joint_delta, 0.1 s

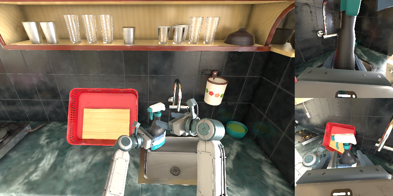R joints 28 -9 111 30 -79 151, 686 -65 554, 72 61 -34, 64 -76 0, 84. L joints 27 -13 79 52 -54 118, 755 -33 416, 63 -76 -17, -77 -64 -1, 56. Torso joints 939. Head 2 29. Camera 148 2 958, 87 3 -49, 3 -100 0

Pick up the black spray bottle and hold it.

R499499502499499500500 L499502503502499500493
